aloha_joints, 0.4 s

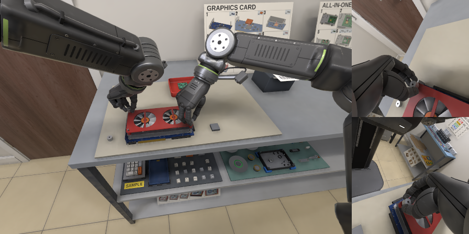R joints 106 42 -99 99 137 -77 -71, 433 -98 70, -1 0 -100, -55 84 0, 7, tips 13 28 104, 20 48 105, 4 48 105, -9 36 47, -18 35 43. L joints 137 7 -133 101 105 -79 129, 507 83 70, 0 0 -100, -56 -83 0, 8, tips 11 -29 104, 21 -49 105, 5 -49 105, -8 -36 47, -18 -35 42. Torso joints 534. Base. Camera 134 -12 387, 70 -10 -71, -14 -99 0
[2.385, 0.121, -2.316, 1.759, 1.831, -1.372, 2.254, 0.09, 0.011, -0.029, 0.104, 0.021, -0.049, 0.105, 0.005, -0.049, 0.105, -0.008, -0.036, 0.047, -0.018, -0.035, 0.042, 1.855, 0.741, -1.722, 1.731, 2.391, -1.345, -1.240, 0.09, 0.013, 0.028, 0.104, 0.020, 0.048, 0.105, 0.004, 0.048, 0.105, -0.009, 0.036, 0.047, -0.018, 0.035, 0.043, 0.534, 0.000, 0.000, 0.000]

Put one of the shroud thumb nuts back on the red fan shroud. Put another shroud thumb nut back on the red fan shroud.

[2.381, 0.118, -2.317, 1.759, 1.830, -1.371, 2.258, 0.00, 0.014, -0.041, 0.101, 0.019, -0.043, 0.103, 0.005, -0.046, 0.103, -0.008, -0.036, 0.047, -0.018, -0.034, 0.043, 1.854, 0.746, -1.726, 1.733, 2.390, -1.344, -1.245, 0.00, 0.013, 0.041, 0.100, 0.018, 0.040, 0.103, 0.005, 0.043, 0.104, -0.009, 0.035, 0.047, -0.018, 0.034, 0.043, 0.534, 0.000, 0.000, 0.000]
